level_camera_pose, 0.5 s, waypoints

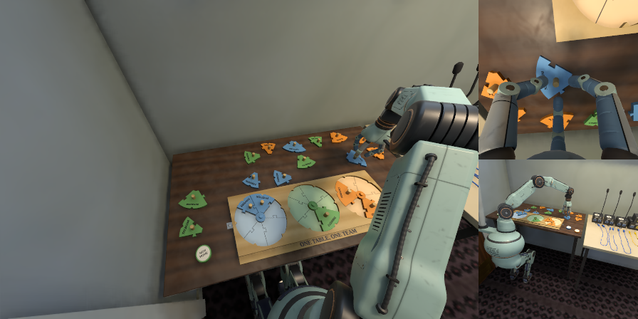R 547 528 491, -1 100 0, -92 0 40, 38, tips 0 -27 146, 23 14 147, -24 13 147. Base. Head -13 50. Camera 1367, 0 76 65, 100 0 0
R637632373499600500408500540038t500500500i500500500m500500500 B500500500 E500500

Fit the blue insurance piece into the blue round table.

R637632375500600500409500541036t500502500i498499500m502499500
